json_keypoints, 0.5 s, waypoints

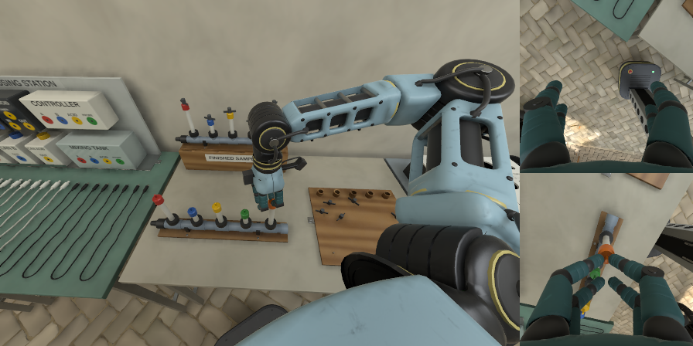R 342 -181 1000, 0 -1 -100, -98 21 0, 5, tips 19 -11 130, 19 10 130, -19 10 131, -19 -10 131. L 327 377 1068, 0 0 -100, 0 -100 0, 112, tips 19 66 131, 19 -66 131, -19 -66 131, -19 66 131. Base. Head -29 47. Camera 120 -37 1389, 60 -34 -73, -49 -87 0
{"right": {"points": [342.7, -180.4, 1120.5, 354.6, -183.9, 1000.5, 330.3, -178.7, 1000.5], "thumb": [18.6, -10.5, 130.4], "index": [18.6, 10.5, 130.3], "middle": [-18.6, 10.0, 131.0], "ring": [-18.6, -10.0, 131.3]}, "left": {"points": [327.0, 377.1, 1187.7, 327.0, 311.2, 1067.7, 326.9, 442.9, 1067.6], "thumb": [18.6, 66.1, 131.0], "index": [18.6, -66.1, 131.1], "middle": [-18.6, -66.1, 131.1], "ring": [-18.6, 66.1, 131.0]}, "base": [0.0, 0.0, 0.000], "head": [-0.512, 0.818]}

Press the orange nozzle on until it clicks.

{"right": {"points": [342.3, -182.1, 1115.1, 352.2, -184.2, 995.1, 332.7, -180.1, 995.1], "thumb": [18.6, -6.4, 129.2], "index": [18.6, 3.7, 128.2], "middle": [-18.6, 2.0, 128.0], "ring": [-18.6, -1.0, 128.3]}, "left": {"points": [327.7, 376.6, 1187.9, 327.6, 310.8, 1067.9, 327.6, 442.5, 1067.9]}, "base": [0.0, 0.2, 0.000], "head": [-0.511, 0.818]}
